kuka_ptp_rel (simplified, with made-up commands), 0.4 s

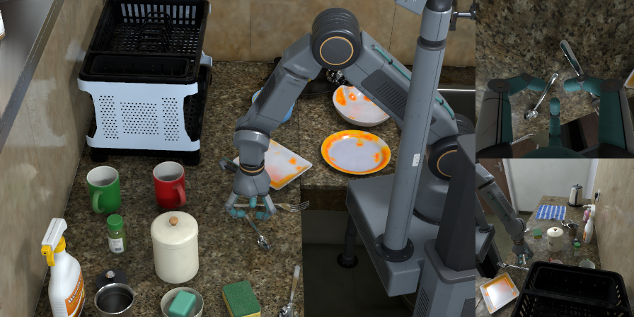R joints -74 41 114 -8 30 146, 188 437 20, 0 0 -100, 17 -99 0, 32, tips 0 -24 132, 20 12 132, -20 12 132. Torso joints 525. Camera -1201 772 1402, 75 -16 -64, -21 -98 0

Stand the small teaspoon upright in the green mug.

PTP_REL {A1 -0.06, A2 1.96, A3 -0.14, A4 0.53, A5 -2.12, A6 0.64}
GRIP(30.2)
SET_index({index_x -1.0, index_y -0.9, index_z -0.3})
SET_middle({middle_x 1.0, middle_y -0.9, middle_z -0.3})
